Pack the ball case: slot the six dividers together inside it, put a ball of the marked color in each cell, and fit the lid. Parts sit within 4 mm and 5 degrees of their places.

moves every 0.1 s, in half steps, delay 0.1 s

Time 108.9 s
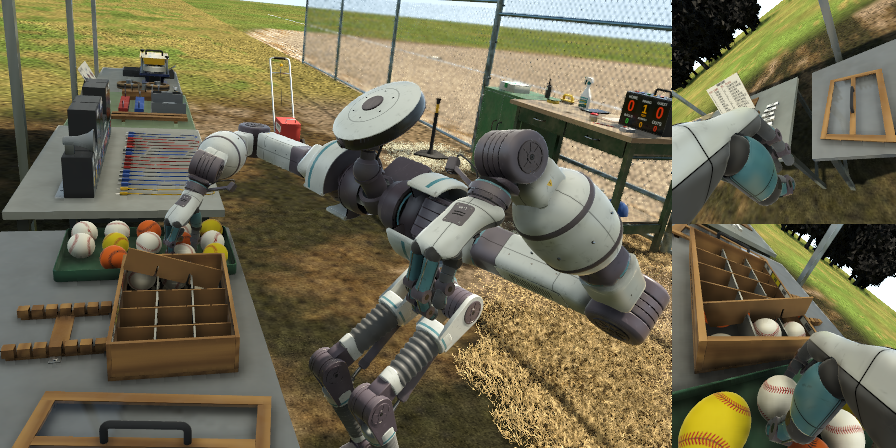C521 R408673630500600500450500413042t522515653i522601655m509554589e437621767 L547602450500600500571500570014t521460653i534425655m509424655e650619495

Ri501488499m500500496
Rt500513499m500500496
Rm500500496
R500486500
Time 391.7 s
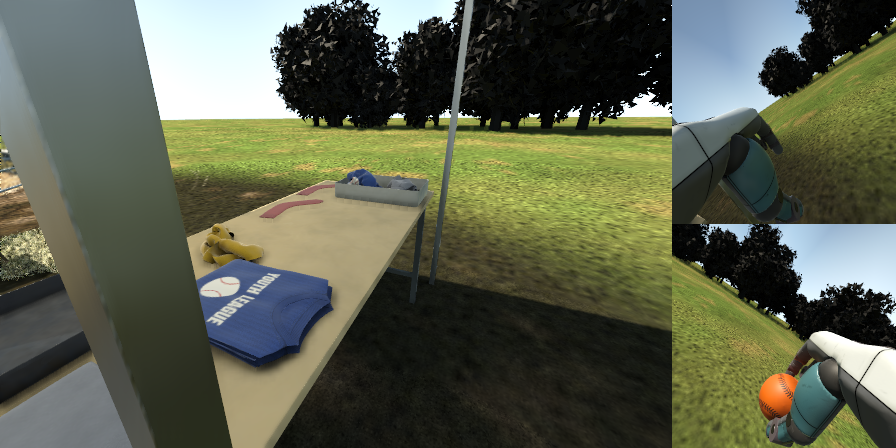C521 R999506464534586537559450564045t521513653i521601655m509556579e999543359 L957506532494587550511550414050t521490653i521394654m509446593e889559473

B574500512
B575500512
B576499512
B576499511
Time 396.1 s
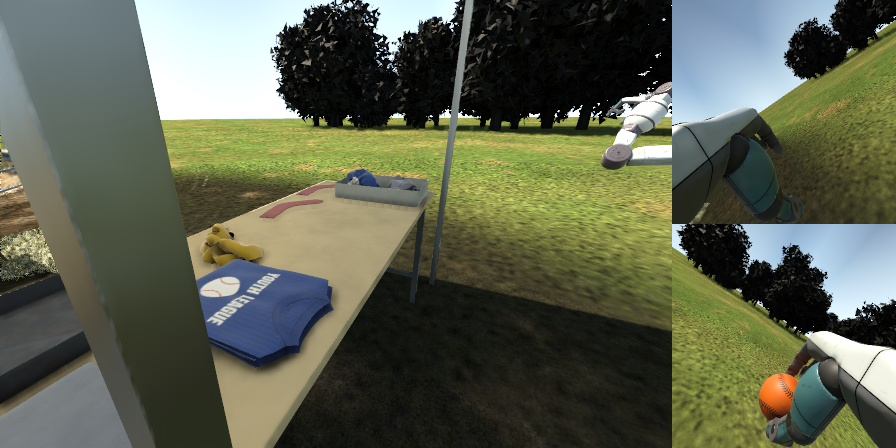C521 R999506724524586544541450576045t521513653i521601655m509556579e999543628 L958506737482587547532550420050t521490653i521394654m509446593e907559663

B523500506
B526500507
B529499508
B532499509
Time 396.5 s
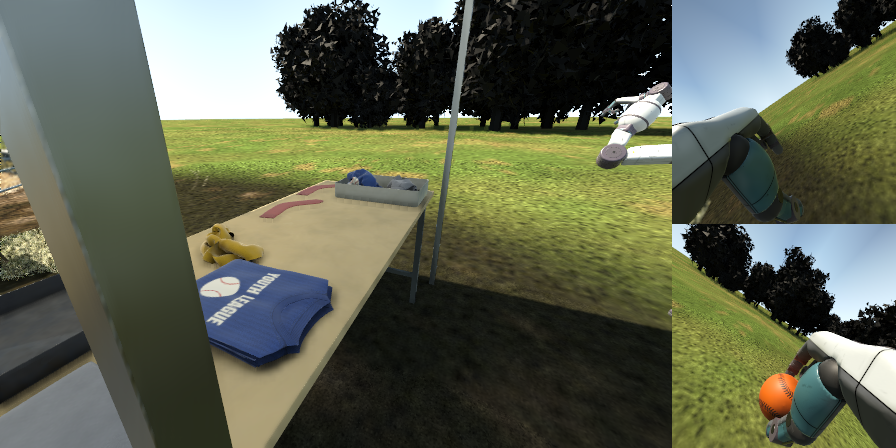C521 R999505737523586545539450577045t521513653i521601655m509556579e999543642 L956506746481587546534550420050t521490653i521394654m509446593e906559671

B536500510
B539500511
B542499512
B545499512
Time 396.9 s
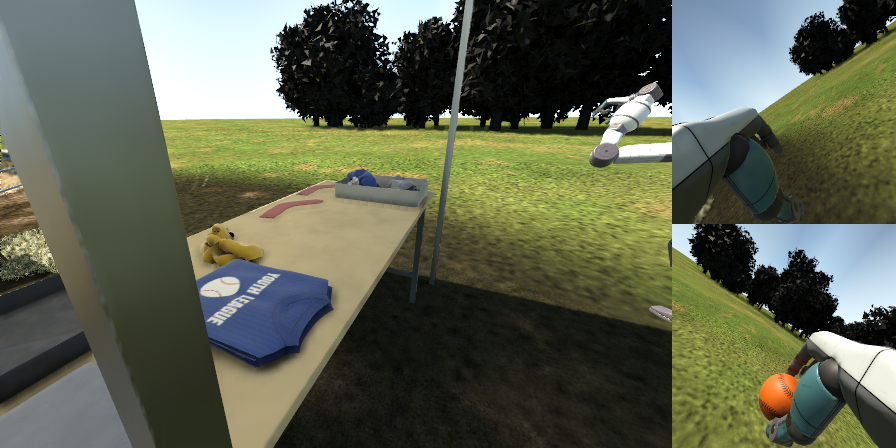C521 R999505758521586546537450578045t521513653i521601655m509556579e999543665 L951506759479587546536550421050t521490653i521394654m509446593e904559682

B548499513
B551500514
B553500515
B556499516
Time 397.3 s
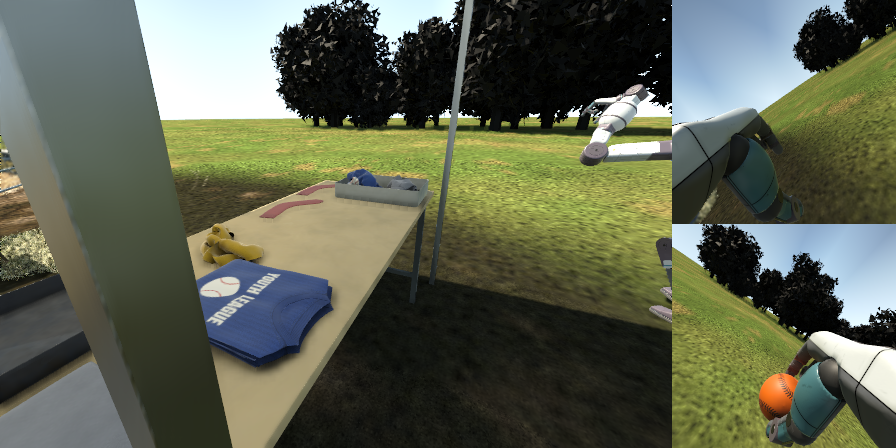C521 R999506784519586546533450580045t521513653i521601655m509556579e999543693 L945506776477587545539550423050t521490653i521394654m509446593e901559697

B558499516
B561499517
B563500517
B565500518
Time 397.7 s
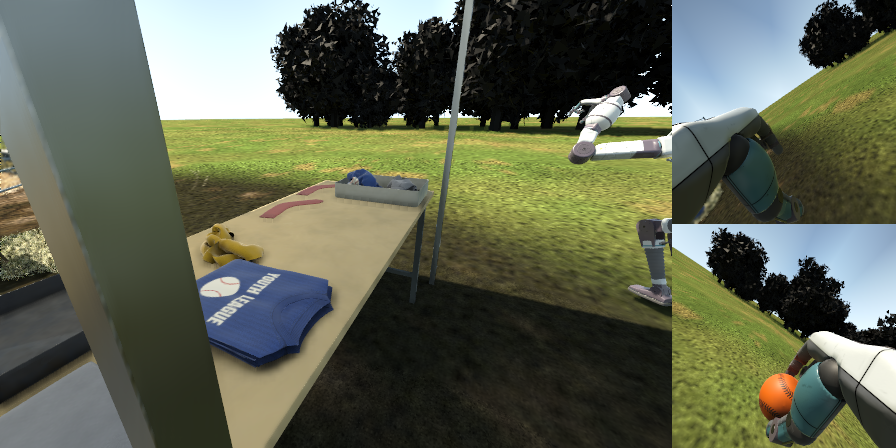C521 R999506815517586547529450581045t521513653i521601655m509556579e999543728 L936505796475587543543550425050t521490653i521394654m509446593e896559715

B567500519
B568499519
B570499519
B571499520
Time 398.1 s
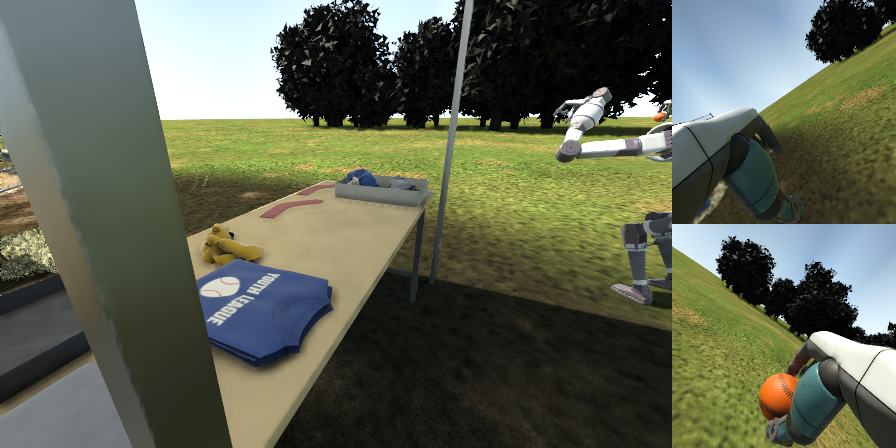C521 R999506850514586548524450583045t521513653i521601655m509556579e999543767 L925506819473587542548550428050t521490653i521394654m509446593e890559736

B572500520
B573500520
B575500521
B576500521
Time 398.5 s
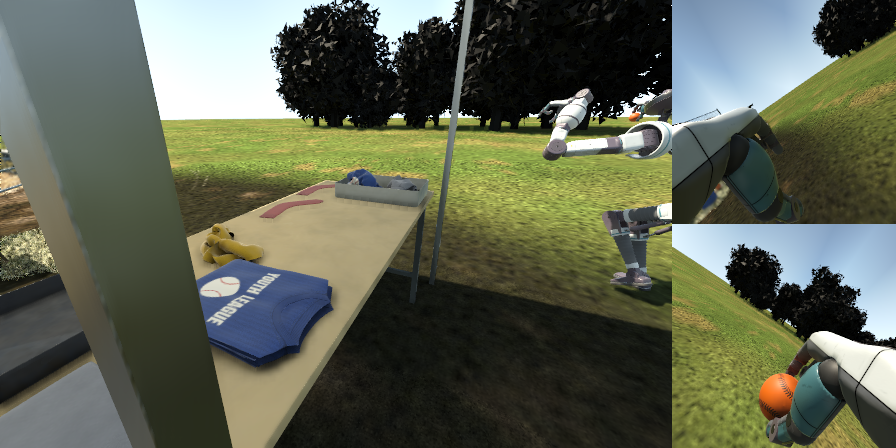C521 R999505887511586549519450584045t521513653i521601655m509556579e999543808 L911506841470587540552550431050t521490653i521394654m509446593e882559757

B576499521
B576499521
B576500522
B576500521
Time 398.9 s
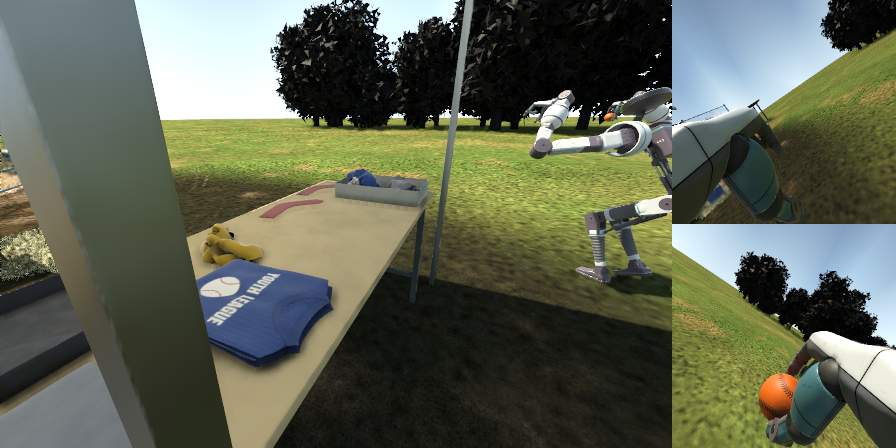C521 R999506924508586550514450585045t521513653i521601655m509556579e999543850 L896506865467587538556550434050t521490653i521394654m509446593e872559778

B576500521
B576500521
B575499521
B575499521
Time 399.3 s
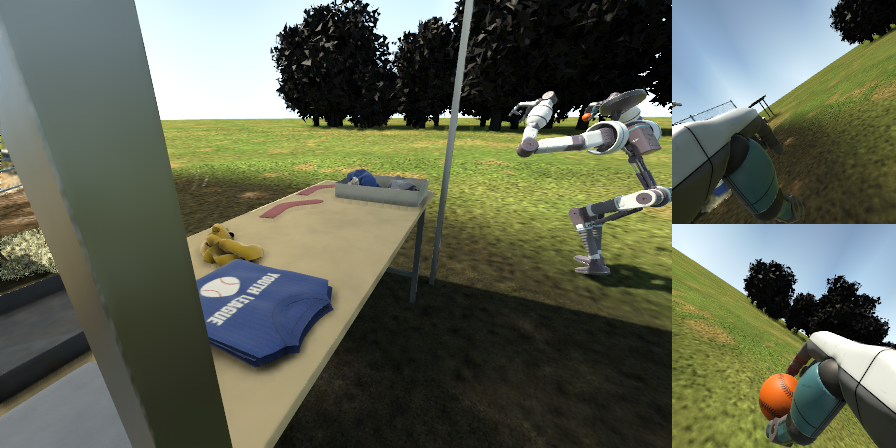C521 R999506959505586550508450586045t521513653i521601655m509556579e999543890 L879506887465587536560550438050t521490653i521394654m509446593e861559799

B574500521
B573500520
B572499520
B570499520
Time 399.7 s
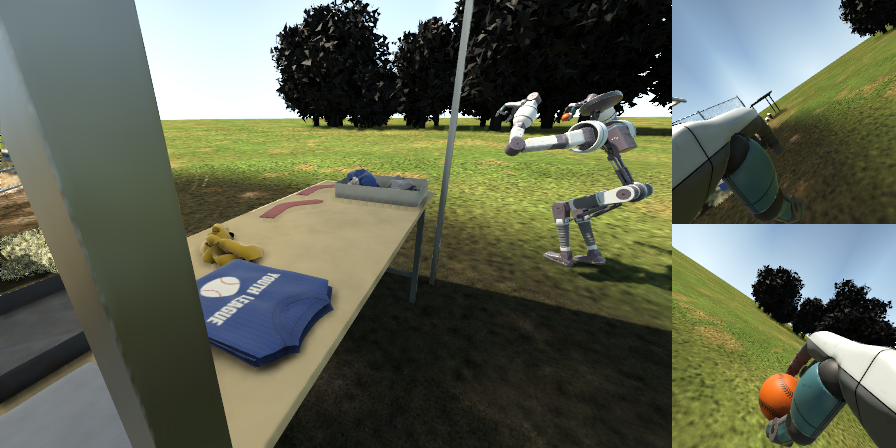C521 R999506992502586550503450586045t521513653i521601655m509556579e999543929 L861506907463587534564550442050t521490653i521394654m509446593e848559818

B569500519
B567500518
B566499518
B564499518
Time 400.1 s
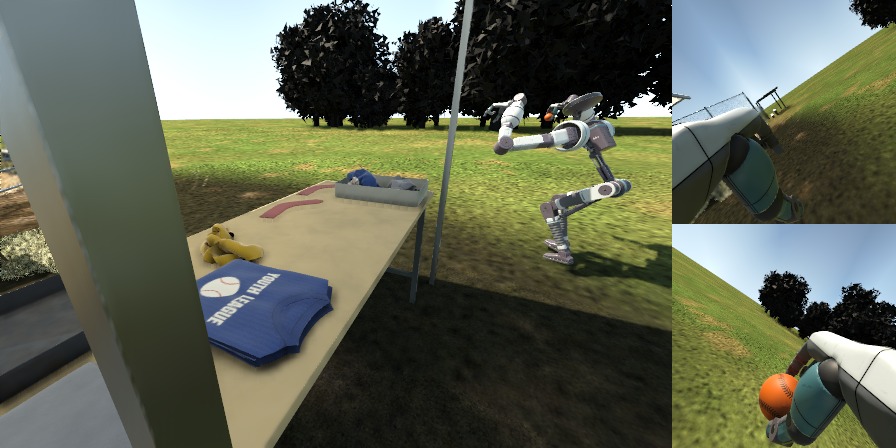C521 R999506999499586550498450586045t521513653i521601655m509556579e999543963 L844506925461587531567550446050t521490653i521394654m509446593e836559835

B561500517
B559500517
B557499516
B554499515
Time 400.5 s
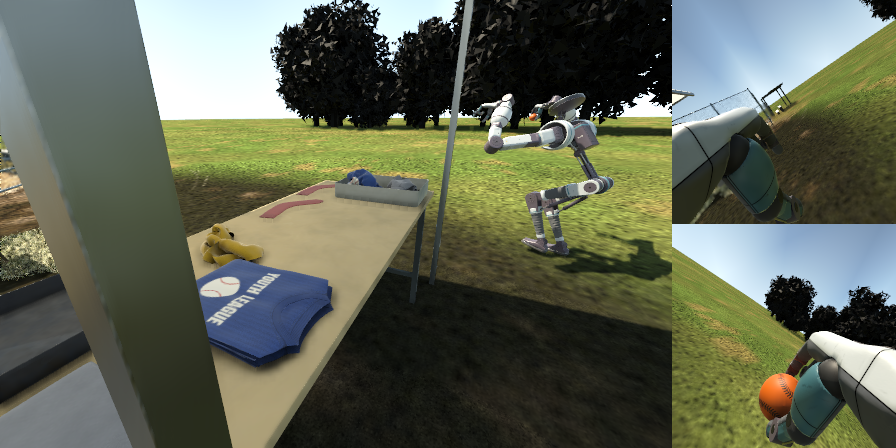C521 R999506999496586550493450586045t521513653i521601655m509556579e999543992 L828506939460587529570550449050t521490653i521394654m509446593e825559849

B552499514
B549500514
B546500513
B543499512
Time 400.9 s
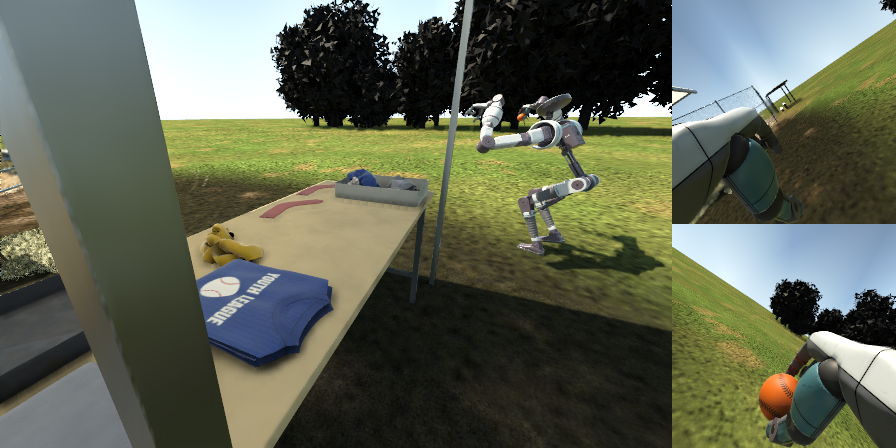C521 R999506999494587550490450586045t521513653i521601655m509556579e999543999 L814506951458587528572550452050t521490653i521394654m509446593e814559860

B540499511
B537499510
B534500509
B531500509
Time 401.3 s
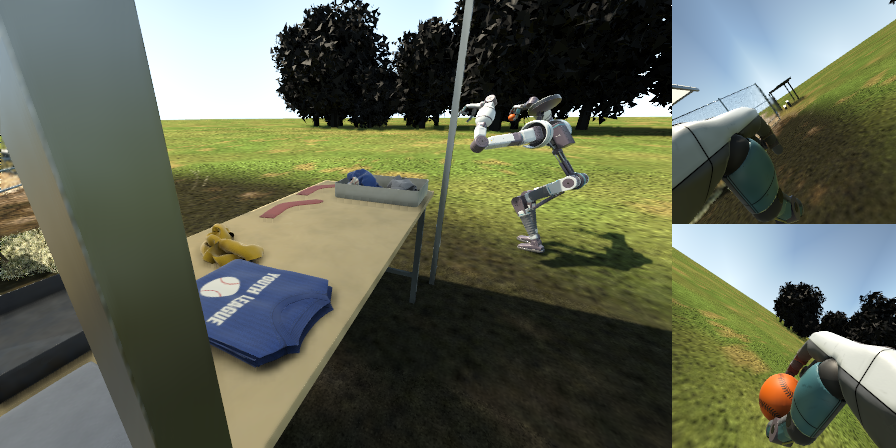C521 R987506999493587550487450586045t521513653i521601655m509556579e999543999 L803506959457587526574550454050t521490653i521394654m509446593e807559869

B527500508
B523499507
B520499505
B517500504
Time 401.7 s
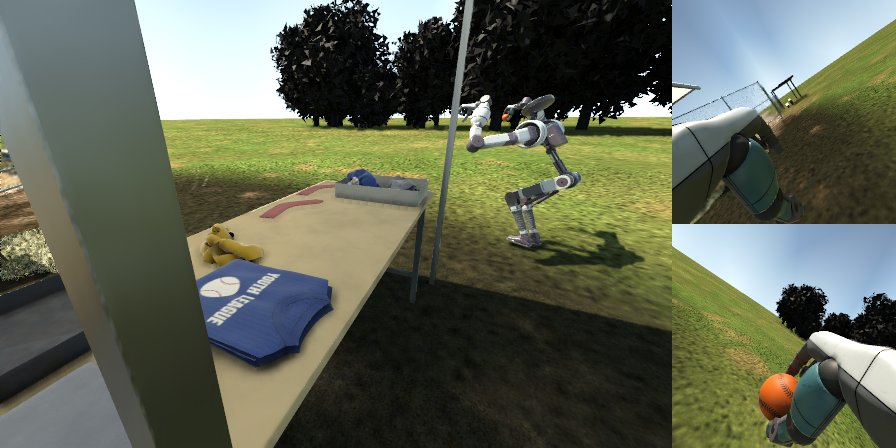C521 R977506999492586550485450585045t521513653i521601655m509556579e999543999 L796506964457587525575550456050t521490653i521394654m509446593e801559874

B513500504
B509500503
B506500502
hold
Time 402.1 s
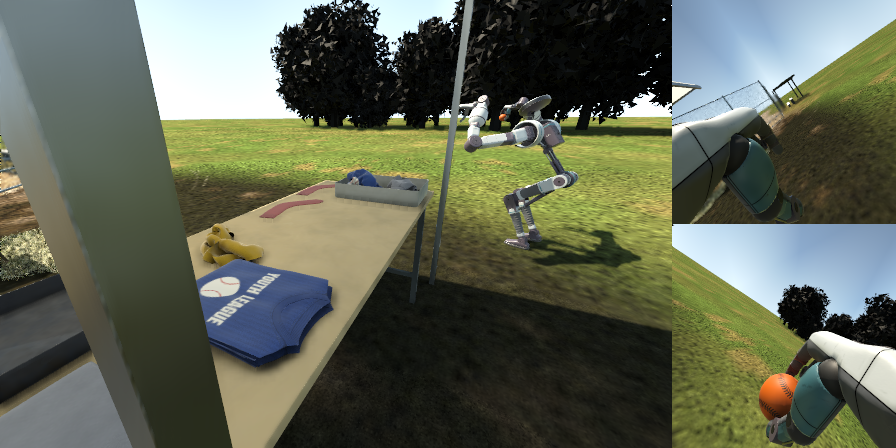C521 R972506999491586549485450585045t521513653i521601655m509556579e999543999 L793506966457587525575550457050t521490653i521394654m509446593e799559876

B502500500
B505500501
B509500503
B513500505
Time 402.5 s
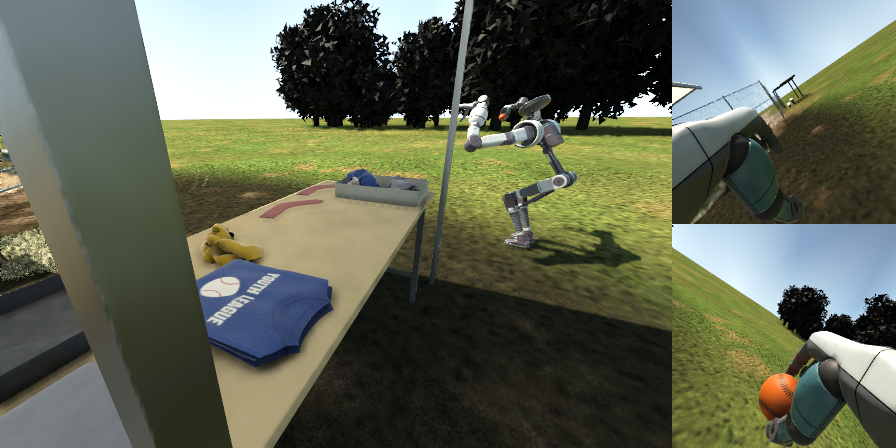C521 R971505999491586550484450585045t521513653i521601655m509556579e999543999 L792505967456586525575550457050t521490653i521394654m509446593e798559877

B517500505
B521500506
B524500508
B527500509
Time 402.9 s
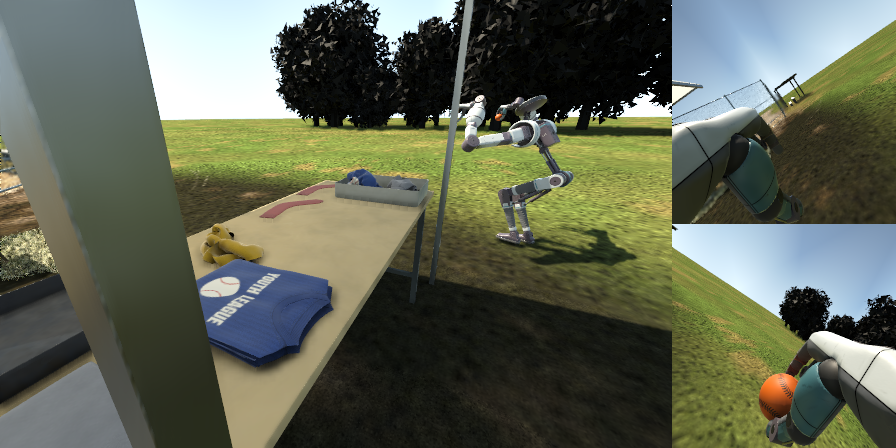C521 R962505999490586549483450585045t521513653i521601655m509556579e999543999 L785506970456587524576550458050t521490653i521394654m509446593e793559881

B531500510
B535500511
B538500512
B541501513
